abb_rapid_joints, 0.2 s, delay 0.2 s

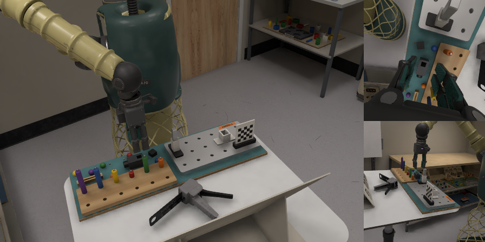R joints 142 22 43 108 -46 -62 -47, 672 -55 109, 0 1 -100, 98 19 1, 46. Torso joints 565. Camera 1524 -30 785, -80 11 -59, 18 98 -6
MoveAbsJ [141.7,22.3,43.1,108.4,-46.4,-61.9,-46.5], vmax, fine, tool0;
g_MoveTo 46.1;
Set_torso [564.8];

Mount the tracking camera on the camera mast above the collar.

MoveAbsJ [140.1,23.5,41.2,110.1,-49.4,-59.3,-46.1], vmax, fine, tool0;
